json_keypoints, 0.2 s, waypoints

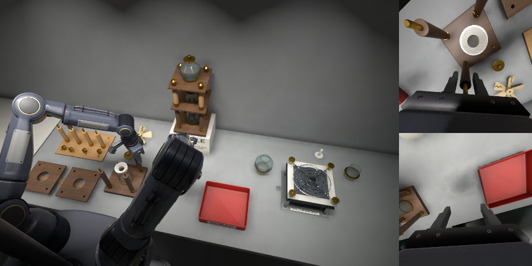R 382 -278 981, 1 0 -100, -23 -97 0, 72. L 468 -35 926, 0 0 -100, 62 79 0, 34. Base. Camera -119 -472 1887, 63 15 -77, 21 -98 -2
{"right": {"points": [381.5, -278.6, 1100.8, 393.1, -233.7, 981.0, 371.6, -322.9, 980.6]}, "left": {"points": [468.6, -35.0, 1045.6, 484.7, -13.3, 925.6, 451.3, -56.2, 925.6]}, "base": [0.0, 0.0, 0.000]}

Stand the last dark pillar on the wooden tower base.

{"right": {"points": [381.2, -278.5, 1100.7, 392.7, -233.6, 980.9, 371.2, -322.8, 980.5]}, "left": {"points": [468.6, -34.4, 1089.0, 484.8, -12.6, 968.9, 451.4, -55.5, 969.0]}, "base": [0.0, -0.1, 0.000]}
